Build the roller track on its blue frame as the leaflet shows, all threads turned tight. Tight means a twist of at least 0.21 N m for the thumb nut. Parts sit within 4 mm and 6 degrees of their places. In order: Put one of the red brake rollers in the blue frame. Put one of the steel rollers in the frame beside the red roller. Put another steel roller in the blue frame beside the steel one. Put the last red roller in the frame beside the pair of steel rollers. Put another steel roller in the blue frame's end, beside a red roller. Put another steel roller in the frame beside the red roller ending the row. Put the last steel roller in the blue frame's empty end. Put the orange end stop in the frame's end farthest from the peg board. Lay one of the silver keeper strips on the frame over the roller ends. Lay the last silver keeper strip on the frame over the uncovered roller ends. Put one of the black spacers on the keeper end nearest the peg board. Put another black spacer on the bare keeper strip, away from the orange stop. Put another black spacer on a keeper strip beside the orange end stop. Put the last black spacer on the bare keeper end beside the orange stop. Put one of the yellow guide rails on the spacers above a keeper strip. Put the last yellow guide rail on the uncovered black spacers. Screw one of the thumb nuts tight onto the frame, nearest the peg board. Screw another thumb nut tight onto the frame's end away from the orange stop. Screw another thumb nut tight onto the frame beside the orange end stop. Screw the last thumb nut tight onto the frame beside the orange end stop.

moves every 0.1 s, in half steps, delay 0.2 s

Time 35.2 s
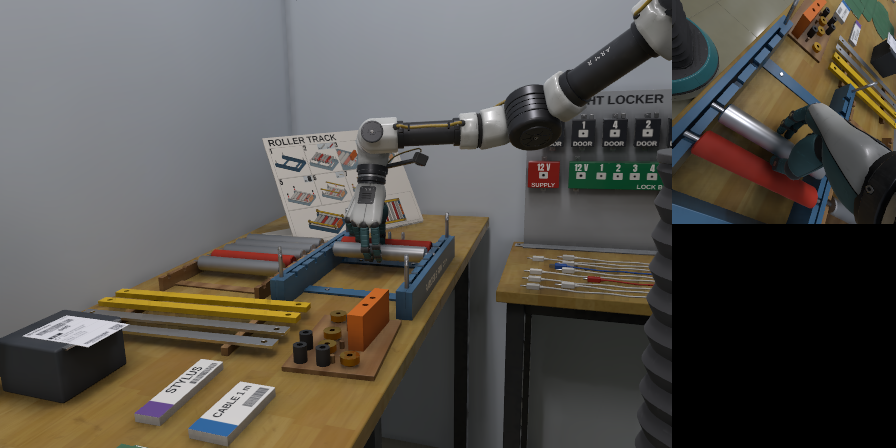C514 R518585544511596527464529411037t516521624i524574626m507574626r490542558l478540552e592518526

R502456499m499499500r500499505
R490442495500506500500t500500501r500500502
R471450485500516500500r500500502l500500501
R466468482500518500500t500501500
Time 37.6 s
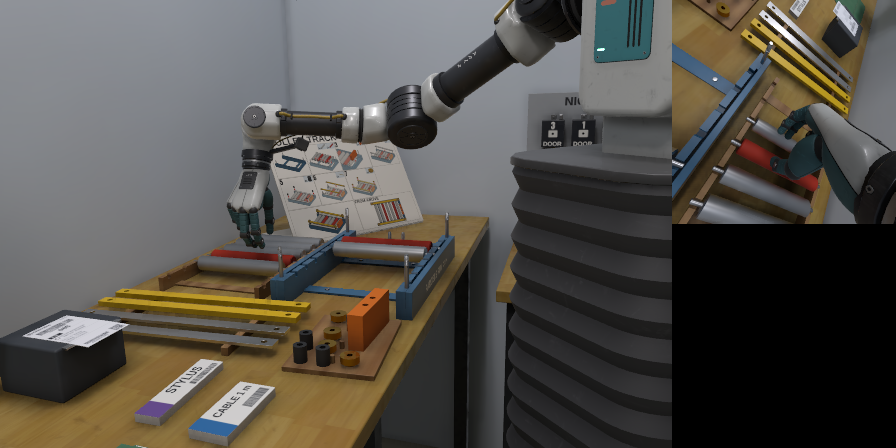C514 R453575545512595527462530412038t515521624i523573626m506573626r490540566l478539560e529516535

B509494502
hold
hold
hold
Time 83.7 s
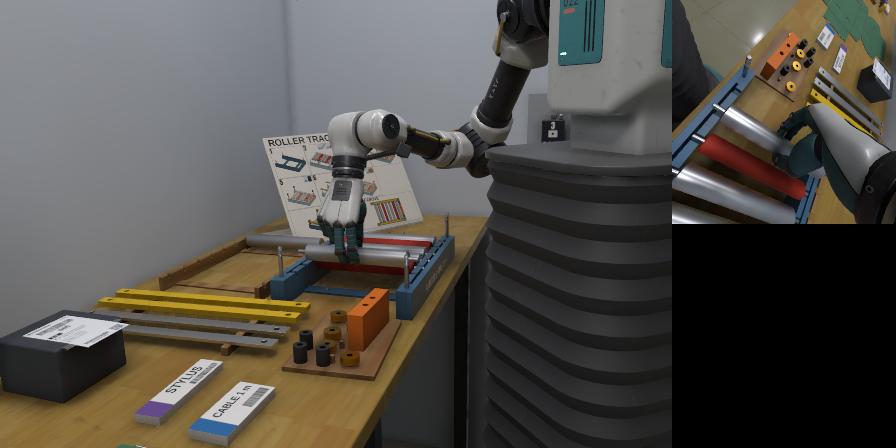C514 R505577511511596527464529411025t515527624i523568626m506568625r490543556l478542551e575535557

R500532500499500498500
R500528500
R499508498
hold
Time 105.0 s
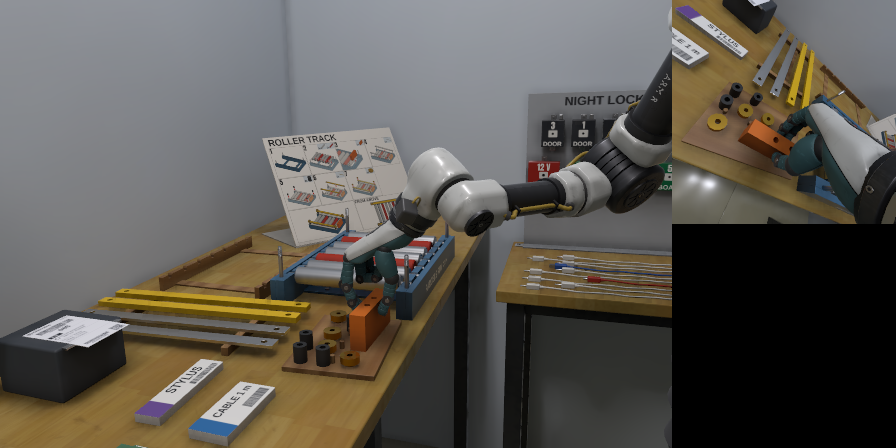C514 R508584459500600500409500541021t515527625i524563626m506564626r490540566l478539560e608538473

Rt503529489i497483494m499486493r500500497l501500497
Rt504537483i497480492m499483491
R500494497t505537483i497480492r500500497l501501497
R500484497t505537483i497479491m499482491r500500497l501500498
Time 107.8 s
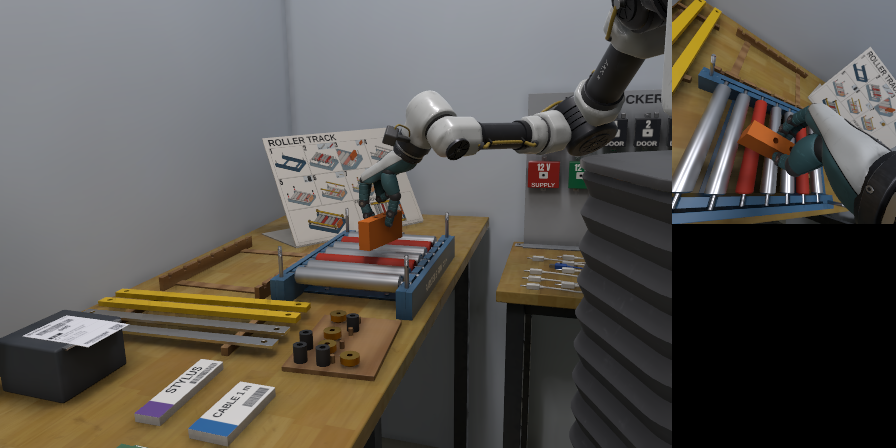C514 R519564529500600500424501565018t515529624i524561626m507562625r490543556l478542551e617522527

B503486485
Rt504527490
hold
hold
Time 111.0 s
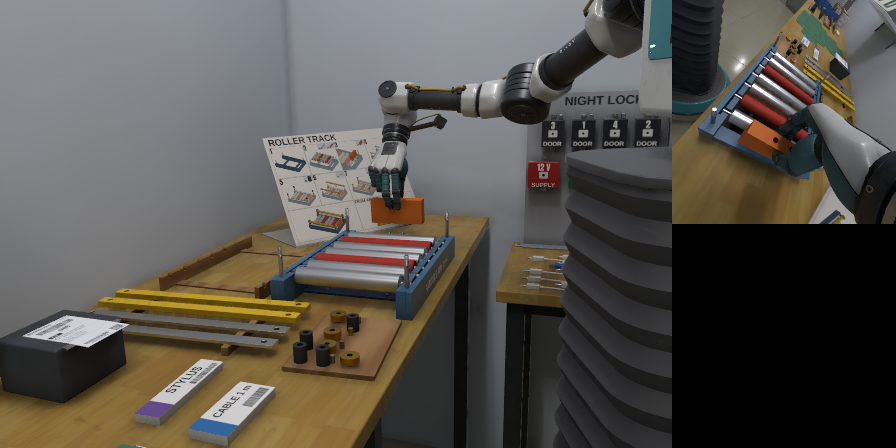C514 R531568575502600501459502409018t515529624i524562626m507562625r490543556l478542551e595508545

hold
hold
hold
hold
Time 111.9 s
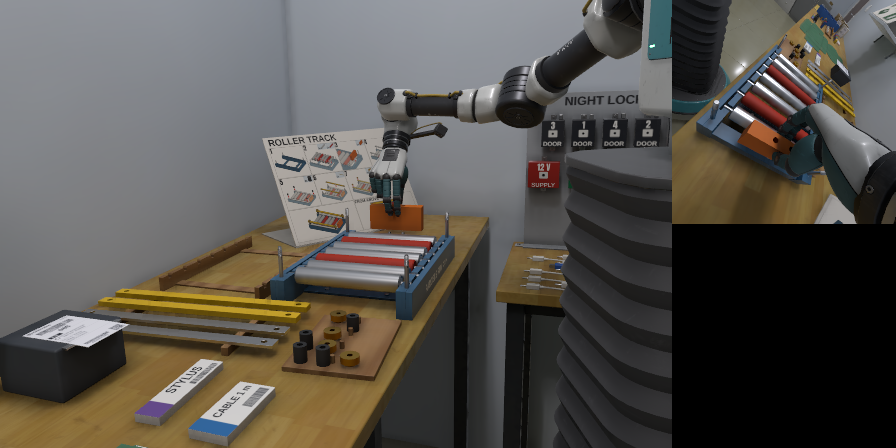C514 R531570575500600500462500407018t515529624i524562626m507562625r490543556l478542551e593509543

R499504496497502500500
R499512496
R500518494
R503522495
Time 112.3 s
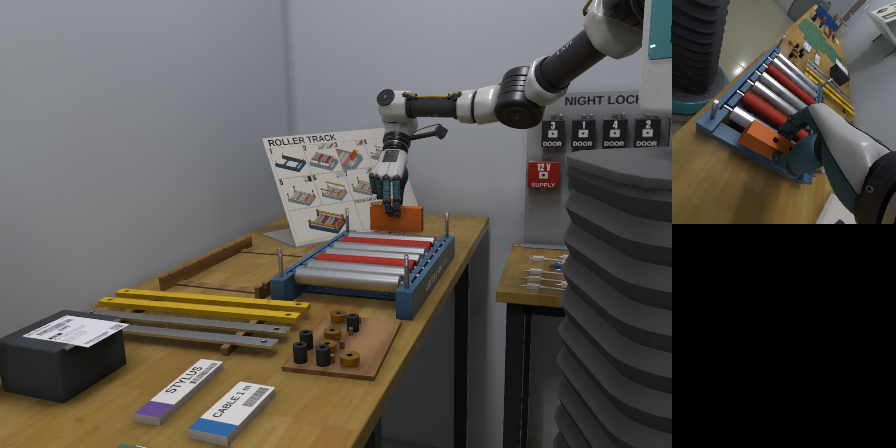C514 R531572575500600498462498408018t515529624i524562626m507562625r490543556l478542551e590510542

R503520497
R503516495
R503510495
hold
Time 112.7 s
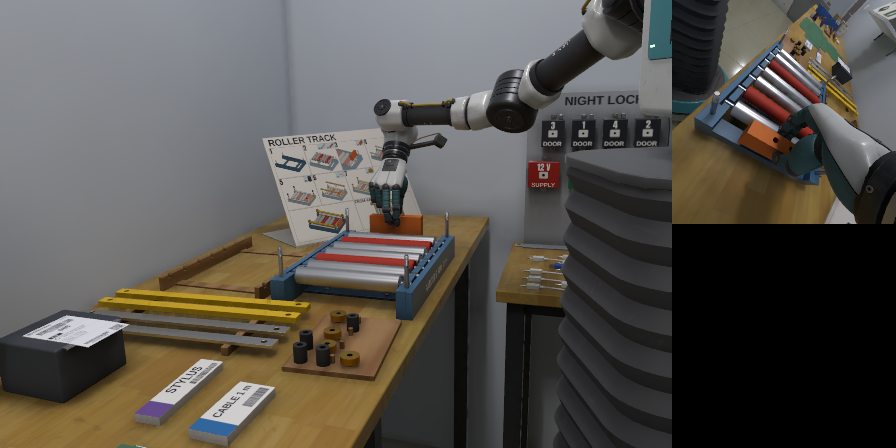C514 R531576575500600498462498408018t515529624i524562626m507562625r490543556l478542551e588511541

hold
hold
R505496496t501514496i499492497m499494497
Rt499500500i500499500m500499500
Rt500498500i500502500m500502500
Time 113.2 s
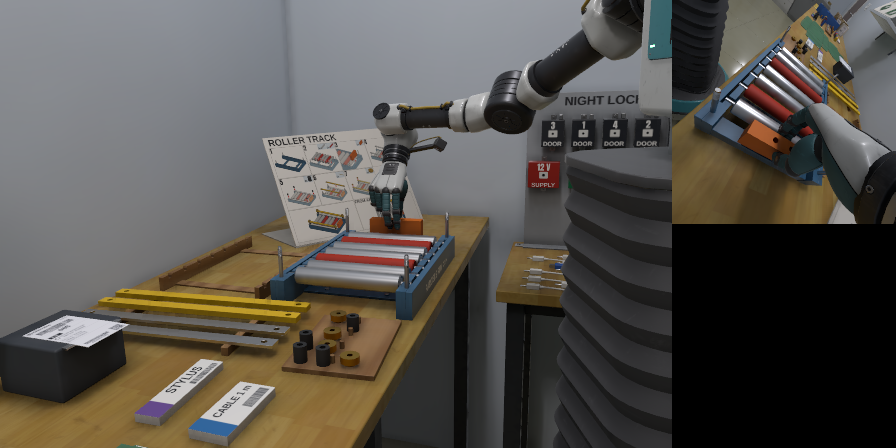C514 R531578575500600498462499408018t515529624i524562626m507562625r490543556l478542551e586511540

Rt500496500i500504500m500504500
Rt500492499i500512499m500510499r500499502l500499501
Rt500493500i499510499r500496504l500500503
Rt500497500i499506499m500505500r500499505l500499504
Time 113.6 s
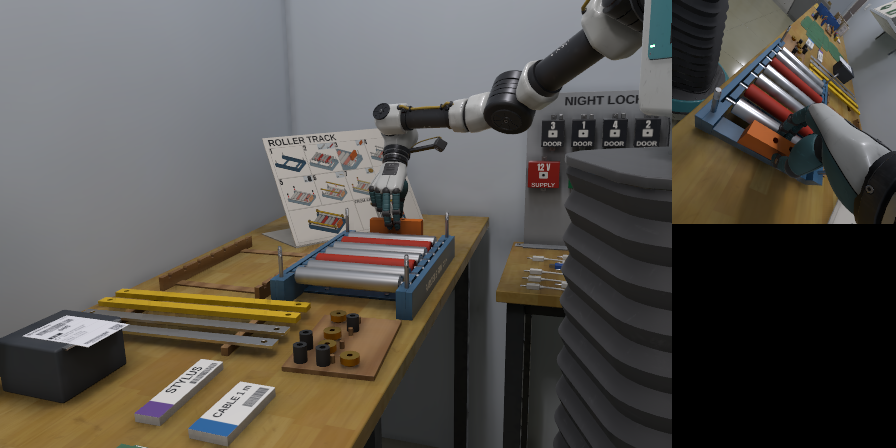C514 R531578575500600498462499408029t515524624i524567626m507567625r490543556l478542551e586511540

Rr500499503
R502482496t500502500i500499500r499501504l501498505
R500458494
R488442489501516502500r500501503
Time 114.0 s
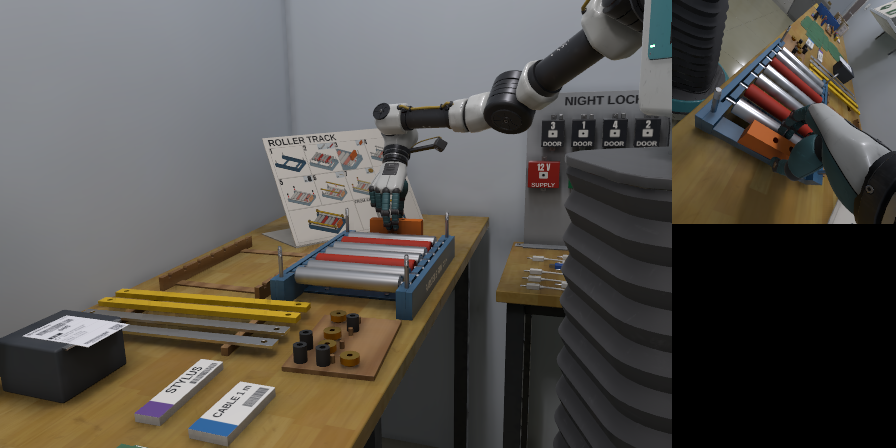C514 R531578575500600498462499408038t515520624i523573625m507573625r490541561l478541555e586511540

R464442476501538502500r500500502
R439456460500562500500l500500501
R419476451500576500500r500499501
R422498451500574503500r500499501
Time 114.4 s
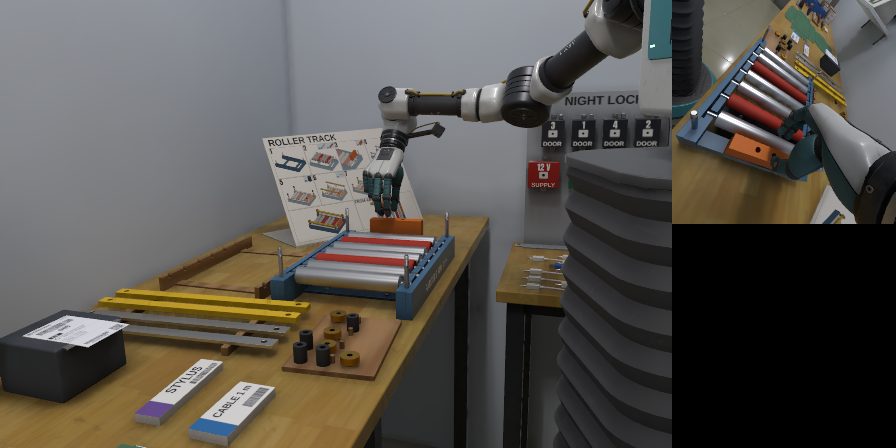C514 R526568572500600499446499416036t515521624i523572625m507573625r490541564l479539559e595509544

R445522466498550504500
R472532482500526503500
R488522495500512503500r500500501
R497506497501504502500
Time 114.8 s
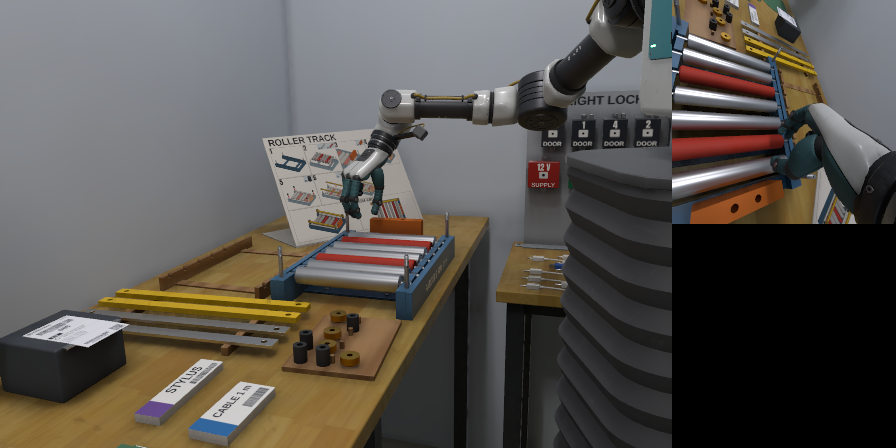C514 R512571564499600499416499446036t515521624i523572625m507573625r490540566l478539559e602513543

hold
hold
hold
hold
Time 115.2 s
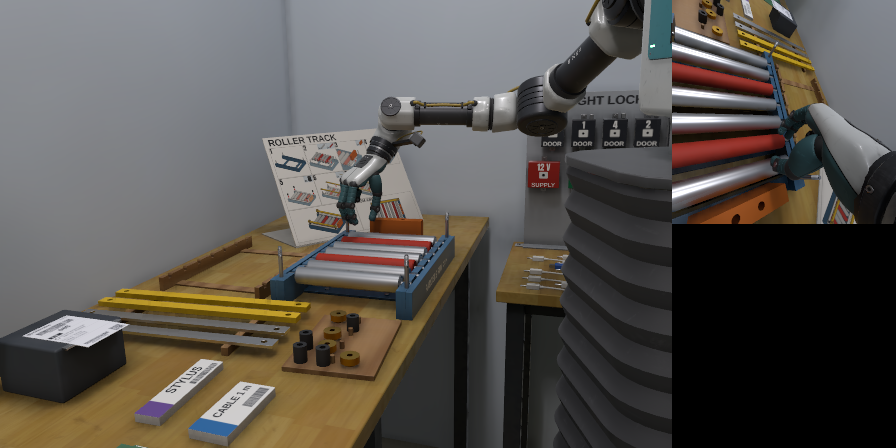C514 R512572564499600499415498448036t515521624i523572625m507573625r490540566l478539559e602514543

hold
R499496498
hold
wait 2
B500500502
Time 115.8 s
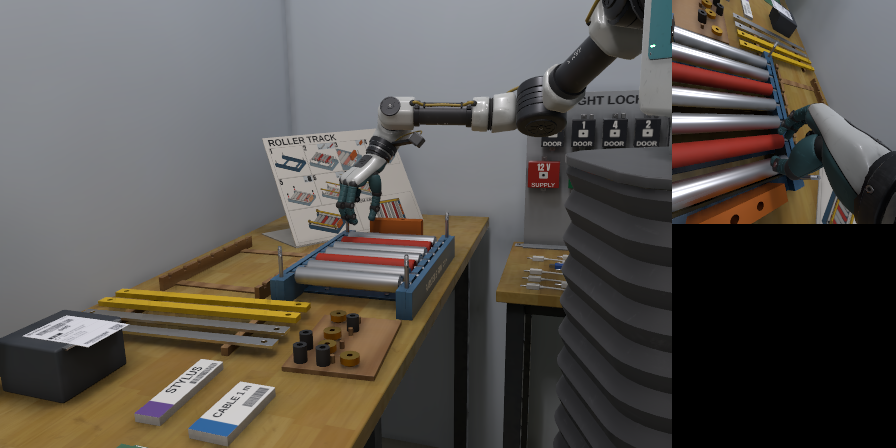C514 R511572564499600500415499448036t515521624i523572625m507573625r490540566l478539559e601514543

B502500509
B505499521
R499498498 B507498534
B510497546
B512497557
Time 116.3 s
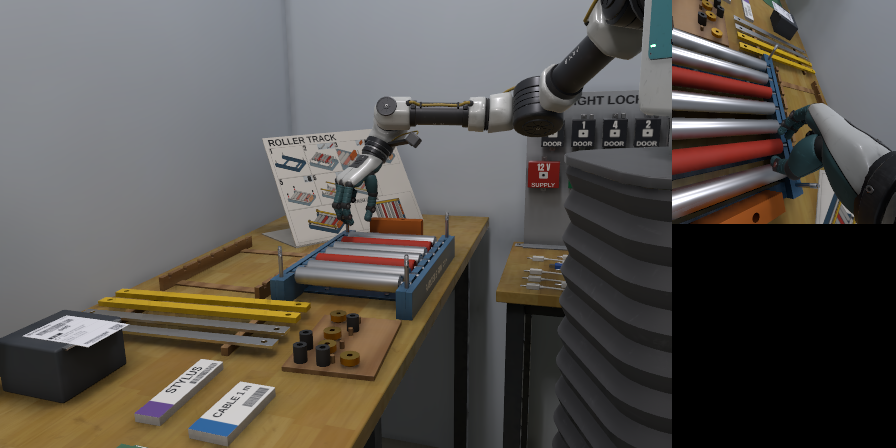C514 R507571562498600499416498445036t515521624i523572625m507573625r490540566l478539559e598514542

B514497565
B515497572
B517497577
B517497579
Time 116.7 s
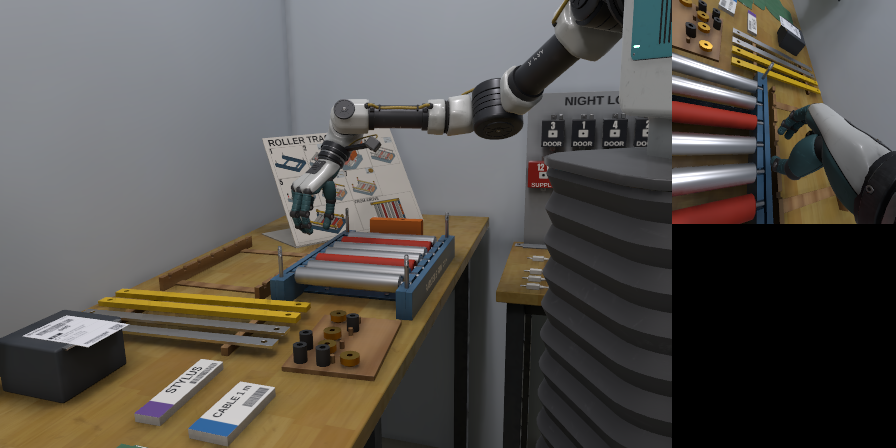C514 R483572545499600499426498433036t515521624i523572625m507573625r490540566l478539559e575514539

B517497580
B516497578
B516497575
B515497569
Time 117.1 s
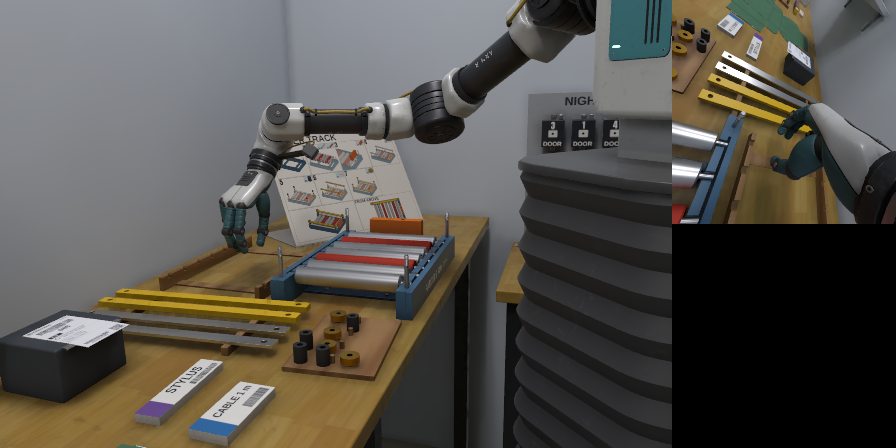C514 R449572509499600499445499416036t515521624i523572625m507573625r490540566l478539559e536514525

B513497561
B511497551
B508498539
B506499526
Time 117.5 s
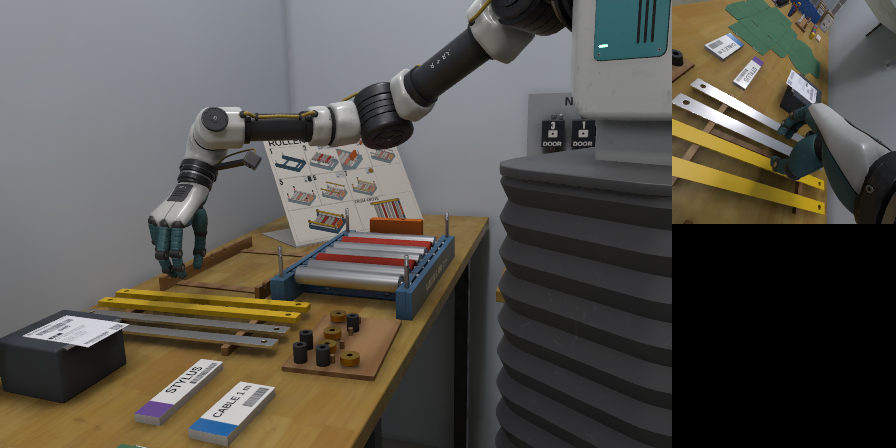C514 R432572480499600499461499408036t515521624i523572625m507573625r490540566l478539559e518514514

B503500514
hold
hold
hold
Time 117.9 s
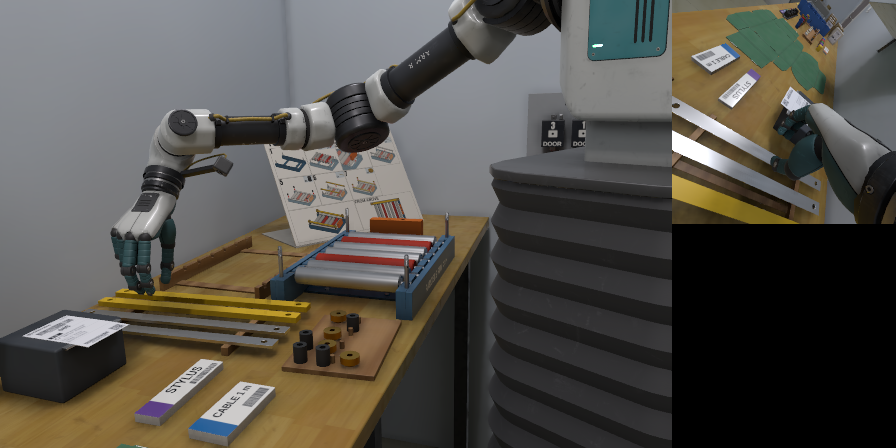C514 R425572464499600499469499405036t515521624i523572625m507573625r490540566l478539559e509514506

hold
hold
R502514499
R503534500t500507499i500497500m500497499r500500499l501500499
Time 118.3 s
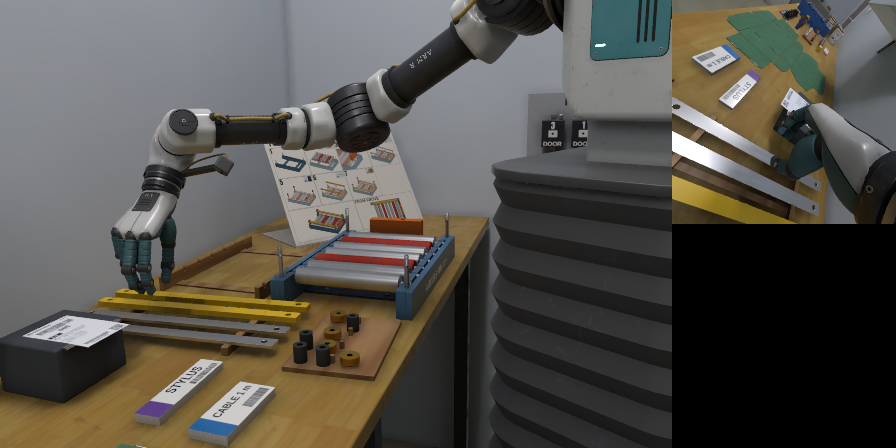C514 R426572465499600499469498405036t515521624i523572625m507573625r490540566l478539559e509514506

R506556500t500502500i500498500m500498500r500499500l501500500
R504566502t501508499i500496500m499496499r500500499l500500499
R504566502t500498500i500501500m500501500r500500501l500500501
R503556500i500501500m500500501
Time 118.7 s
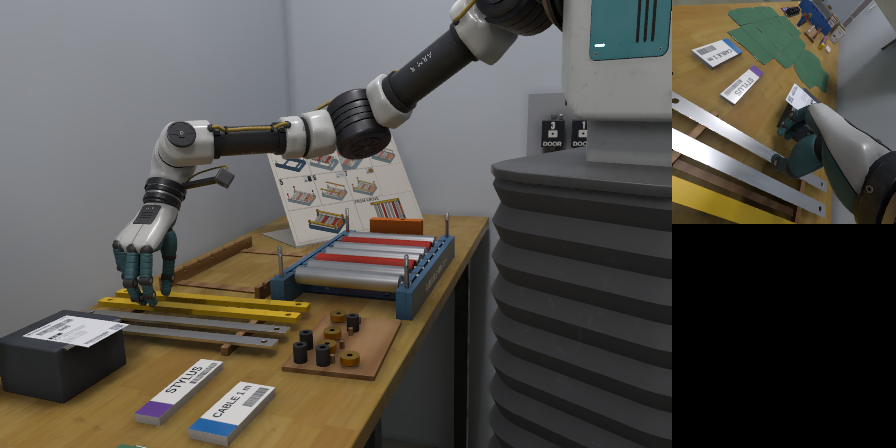C514 R426580465499600499469498405030t515525624i523570625m507570625r490540566l479539559e509520501

R503536500t500496501i500501500m500501501
R504520499
R503506500r500500499
R503500497500500500500
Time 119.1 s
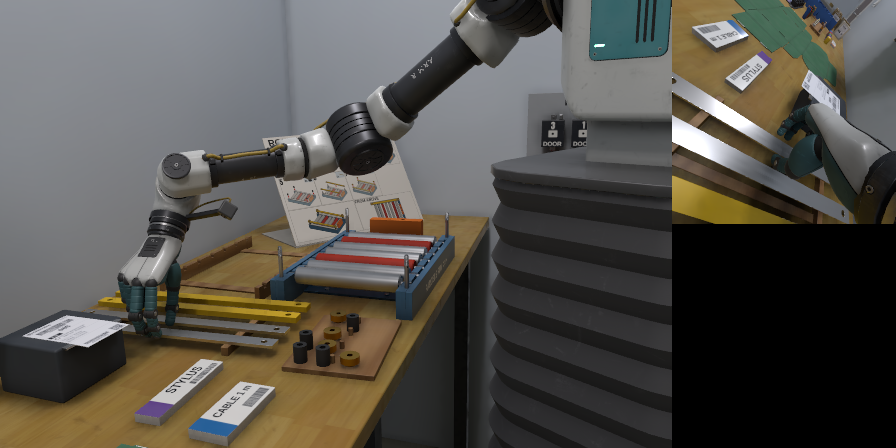C514 R426591465499600498469498405032t515524624i523571625m506570625r490540567l479539560e508523496

hold
hold
hold
Rt500512500i500489500m500488500
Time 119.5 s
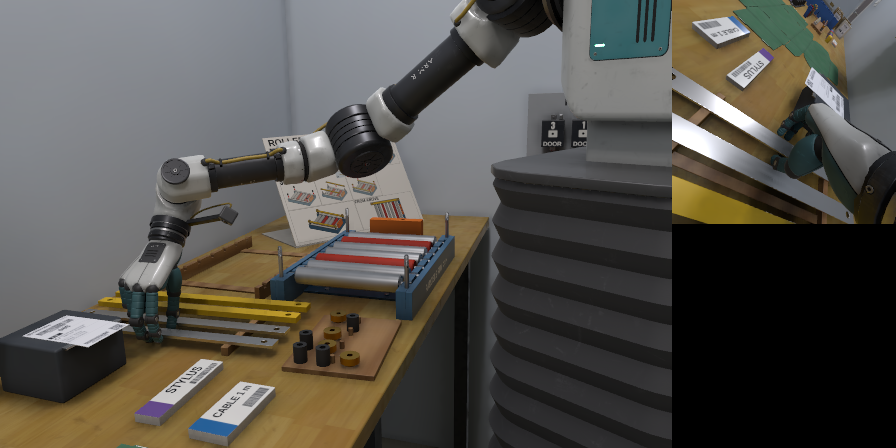C514 R426592465499600498469498405032t515523624i523570625m506570625r490540566l479539560e508523494

R503494500
Rt500503499i500497500m500498499
Rt501507497i499500499m500499498r500500499l500500499
Rt502518494i499496498m500495496r500500497l500500497
Rt502525491i499490496m499489495l501500497
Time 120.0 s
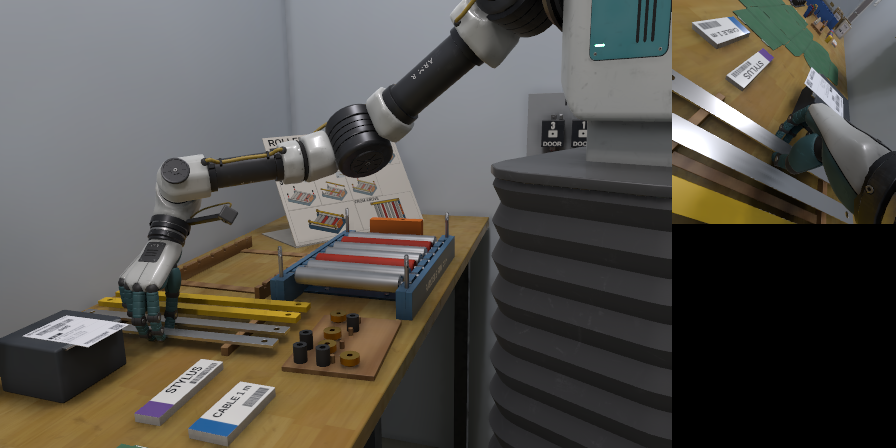C514 R426592465499600499469498405022t515528625i524564626m506565626r490540566l479539560e508523495

Rt502522492i499489496r500500497
Rt502522492i498487496m499487495r500500497l501501498
Rl501500498
Rr500500497l500500498
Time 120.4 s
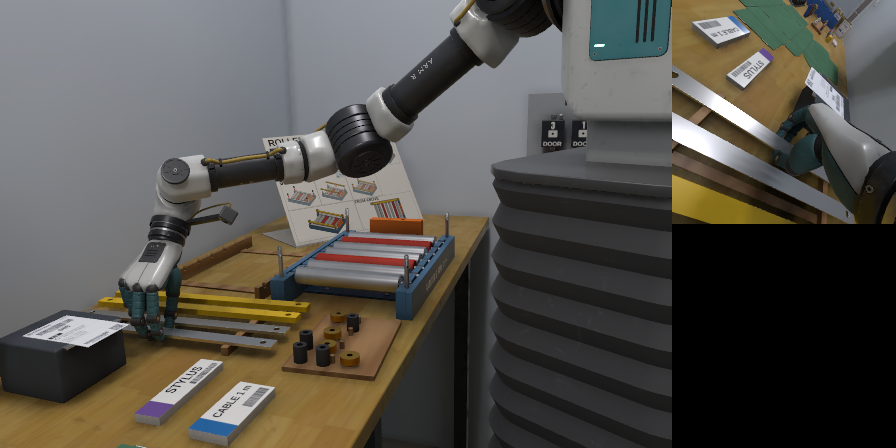C514 R426592465499600499469498405019t516531624i524565625m506565625r490540563l479539557e508523495

R503488500l500500498
R503478500m500489495r500501497l500500498
R503470500
R503468497r500501498l500501498
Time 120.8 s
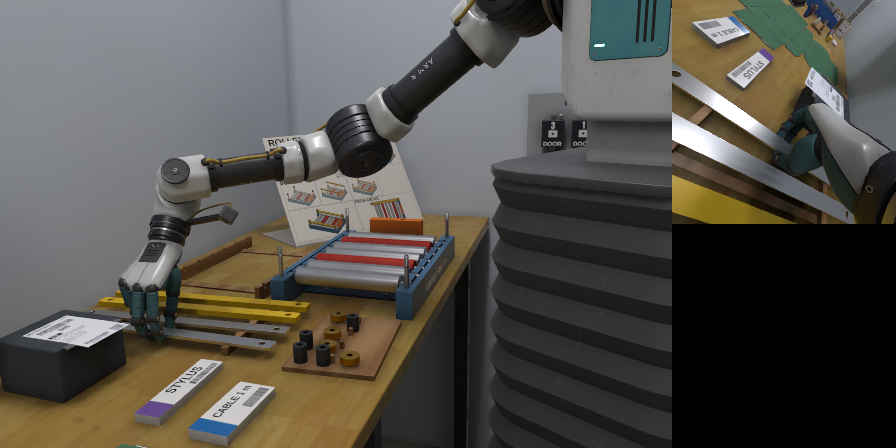C514 R426592465499600498469498405018t516531624i523564625m506564625r490540560l479540554e508523495

R502474499
R503484500
Rt501523492r499501499l500501499
hold
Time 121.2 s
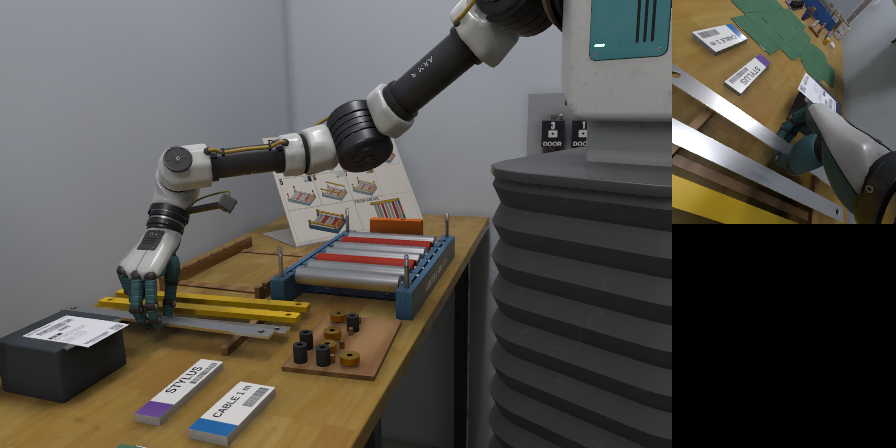C514 R426587465499600499469498405018t516531624i523564625m506564625r490541557l478541552e509521498

R503496497
Rm500489496r500502499
hold
hold
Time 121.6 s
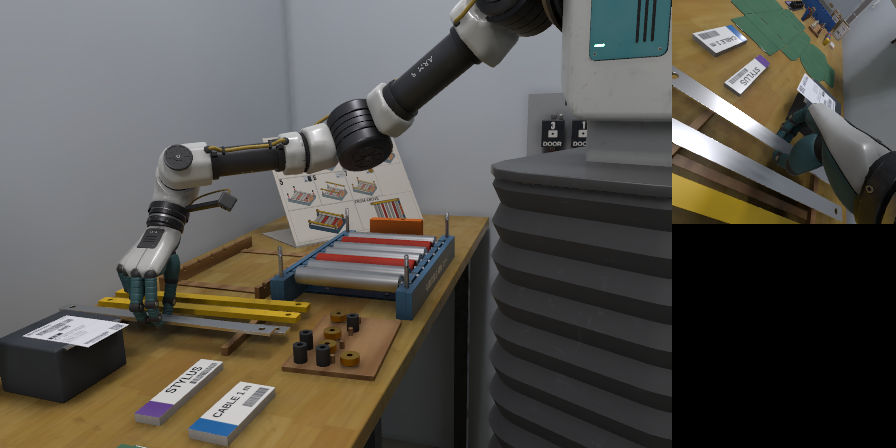C514 R426586465499600499469498405018t515531624i523564625m506564625r490542556l478542551e509521498

hold
R503494497
hold
hold
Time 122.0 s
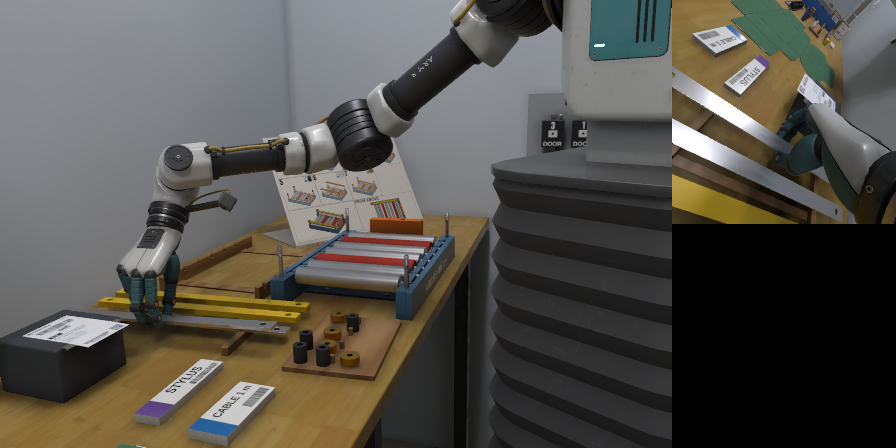C514 R426586465499600499469498405018t515531624i523564625m507564625r490543556l478542551e509521498

hold
R504476499
R504454499
R503430500
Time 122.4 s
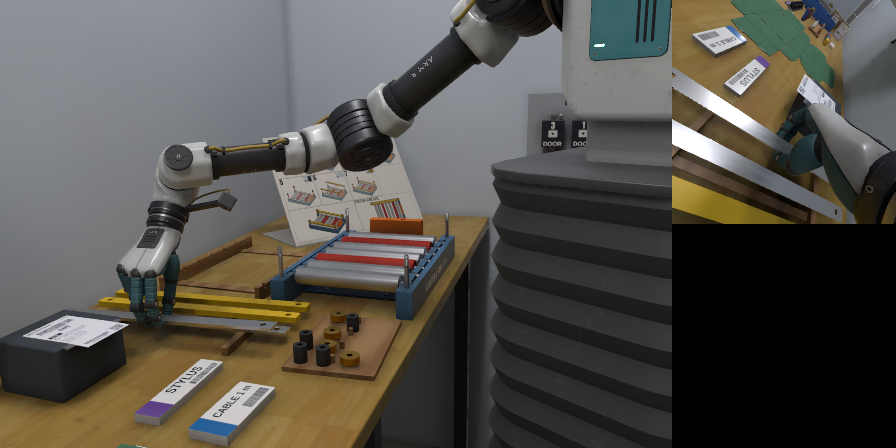C514 R426586465500600499469498405018t515531624i523564625m507564625r490543556l478542551e509521499

R504420499500502500500
R506410495500508500500
R508414488500518500500
R513444478500534500500
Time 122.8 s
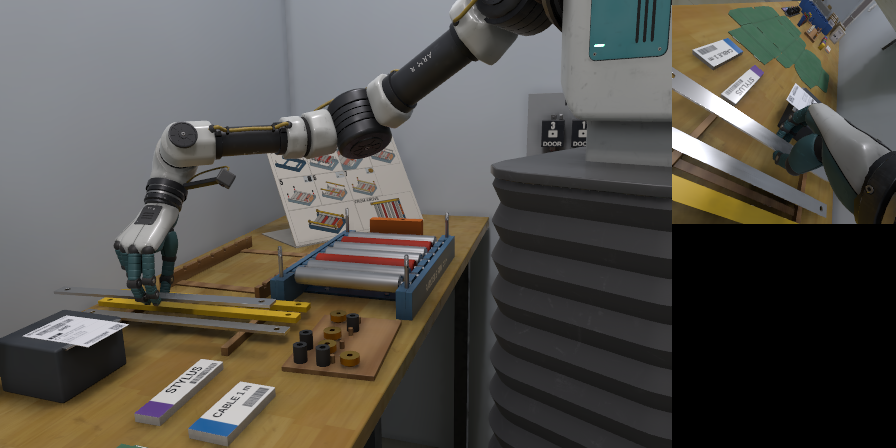C514 R426573465499600499468499405018t515531624i523564625m507564625r490543556l478542551e509513508

R519476470500546500500
R524494467500552500500
R523496462500552500500
R523498462497554500500
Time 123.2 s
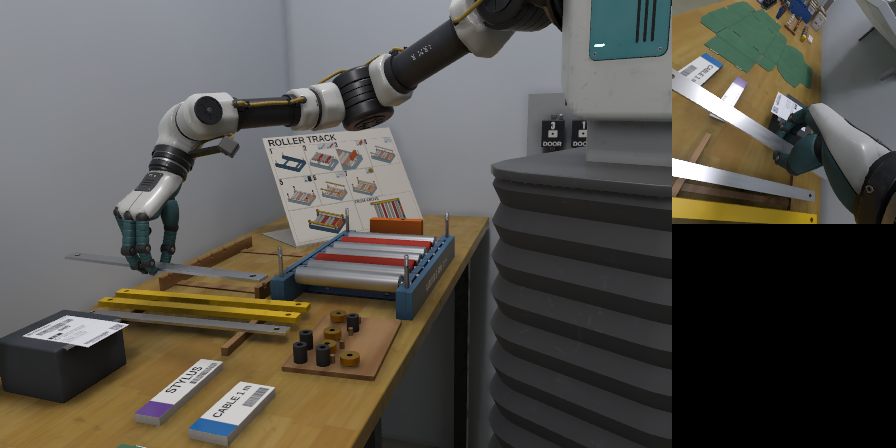C514 R428564461499600500449499414018t515531624i523564625m507564625r490543556l478542551e512506516

R521498463497554500500
R521496463498554501500
R520496465500552500500
R517494470500546500500
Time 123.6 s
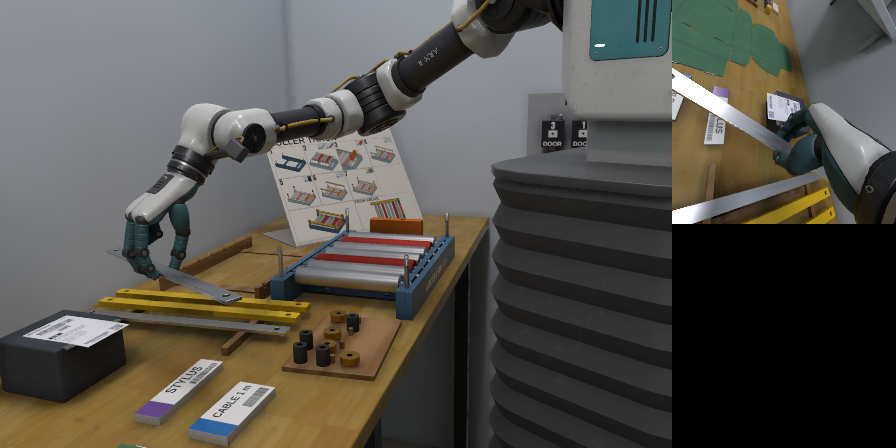C514 R433564454499600499421499438018t515531624i523564625m507564625r490543556l478542551e517510517

R513496476500536500500
R508496485501520502500
hold
hold
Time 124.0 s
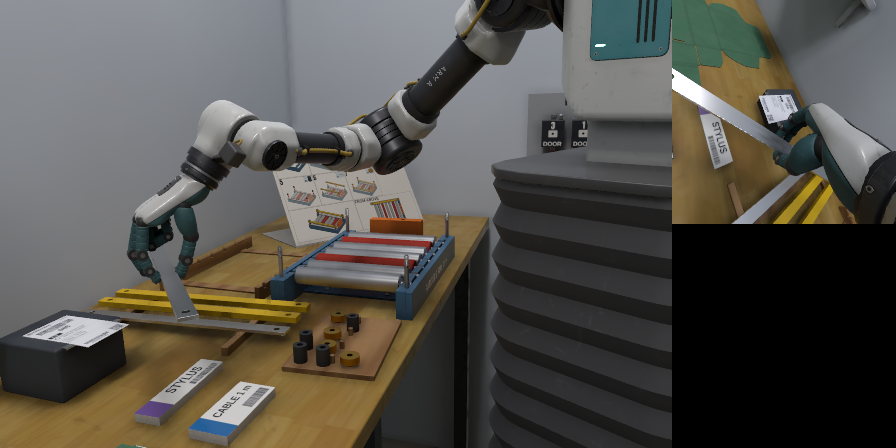C514 R436563448498600499406498466018t515531624i523564625m507564625r490543556l478542551e522526507

hold
hold
R502496499
R500498500
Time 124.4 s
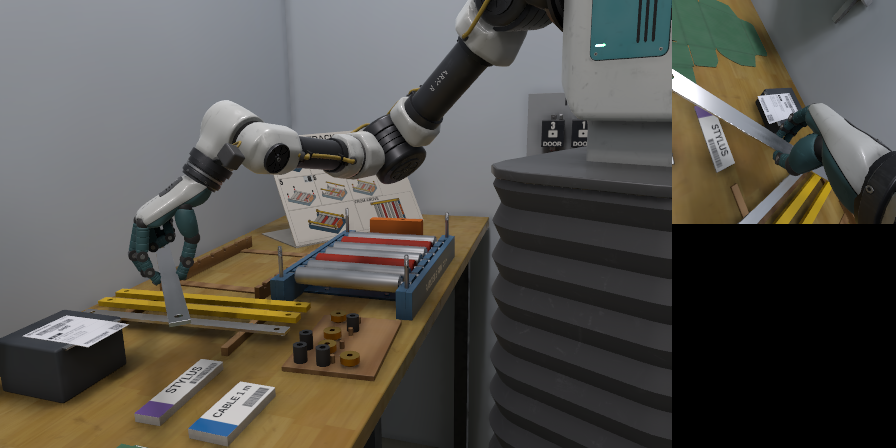C514 R436564448498600499405498469018t515531624i523564625m507564625r490543556l478542551e523528505

hold
Rt503523492i499489497m499488495
hold
hold
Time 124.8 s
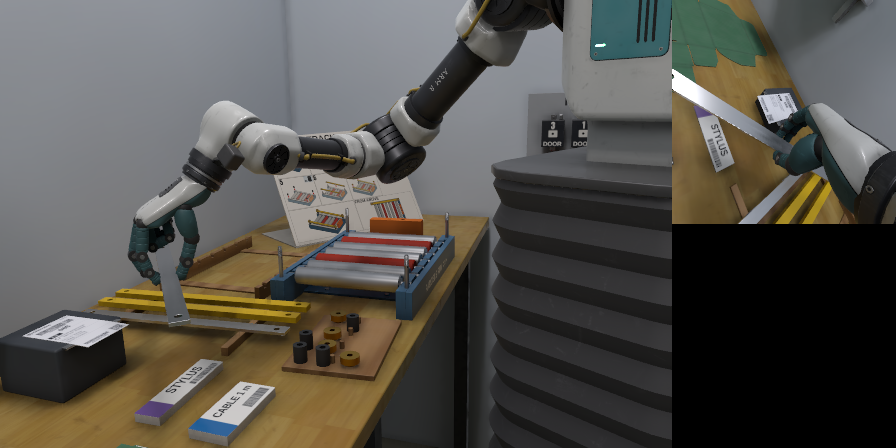C514 R436564448498600499405498469018t515531624i523564625m507564625r490543556l478542551e523528505

B500500497
B500500489
B500500476
B500500463
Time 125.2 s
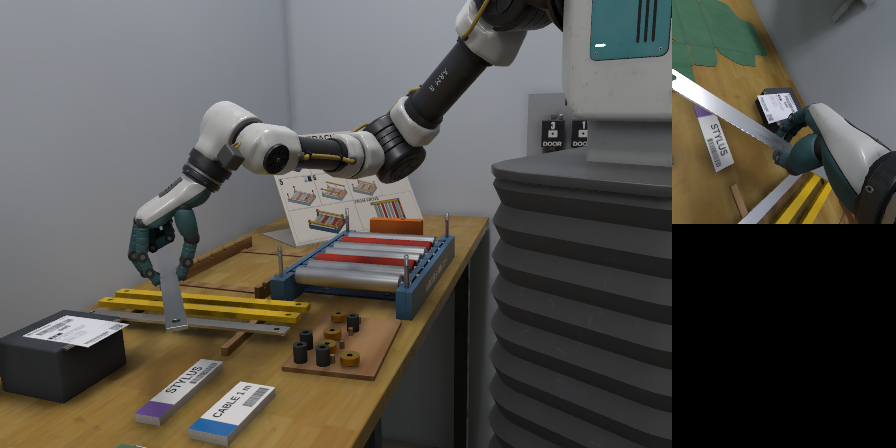C514 R436564448498600500405498469018t515531624i523564625m507564625r490543556l478542551e523528506

B500500451
B500499442
B500499433
B499499427
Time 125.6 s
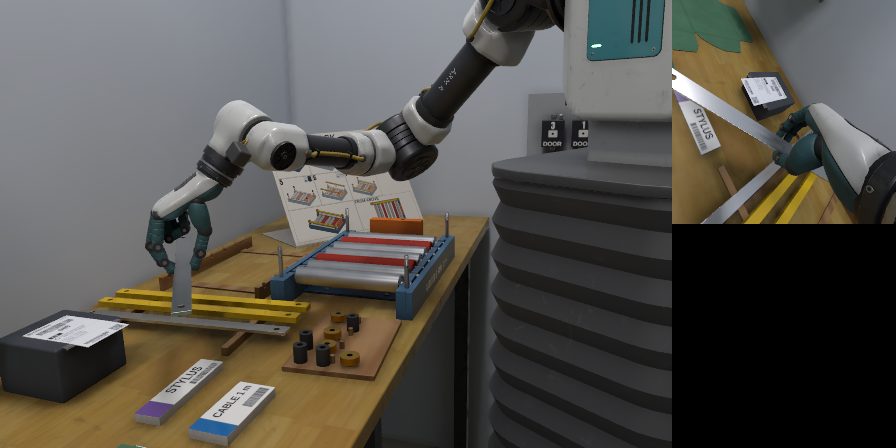C514 R439564463498600500402498479018t515531624i523564625m507564625r490543556l478542551e531528512

B499500422
B500500422
B500500420
B500499423
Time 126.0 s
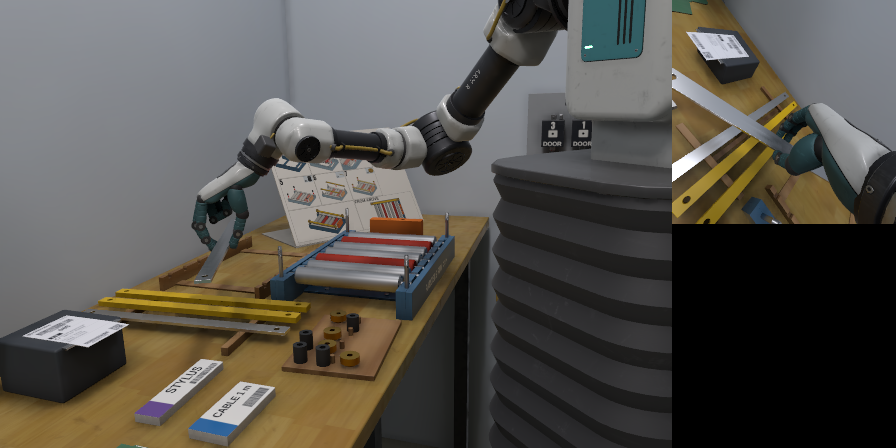C514 R452564499498600500400498502018t515531624i523564625m507564625r490543556l478542551e556528526

B500499428
B500499434
B500500442
B500500453
